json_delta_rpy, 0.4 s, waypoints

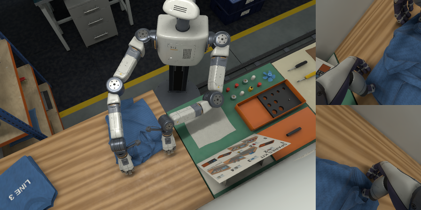R 750 -268 826, -16 -7 -98, 91 37 -17, 39, tips 15 20 125, 21 74 125, 4 74 126, -13 75 122, -28 77 109. L 625 -64 828, -17 -3 -99, -96 -21 17, 40, tips 15 -19 124, 21 -74 125, 4 -75 125, -12 -75 122, -28 -77 109. Base. Camera 986 -29 2201, -42 -7 -91, -7 100 -4

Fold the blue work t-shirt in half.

{"right": {"position": {"x": 0.1, "y": 0.0, "z": -8.6}, "rotation": {"roll": 0.0, "pitch": -0.1, "yaw": 0.0}, "thumb": {"thumb_x": 0.1, "thumb_y": -0.3, "thumb_z": 0.0}, "ring": {"ring_x": 0.0, "ring_y": 0.2, "ring_z": 0.0}, "little": {"little_x": 0.1, "little_y": -0.2, "little_z": 0.0}}, "left": {"position": {"x": 0.1, "y": 0.0, "z": -8.8}, "thumb": {"thumb_x": 0.1, "thumb_y": 0.3, "thumb_z": 0.0}, "index": {"index_x": 0.0, "index_y": -0.2, "index_z": 0.0}, "middle": {"middle_x": 0.0, "middle_y": 0.0, "middle_z": -0.7}, "ring": {"ring_x": 0.0, "ring_y": 0.2, "ring_z": 0.0}, "little": {"little_x": 0.1, "little_y": 0.2, "little_z": 0.0}}}
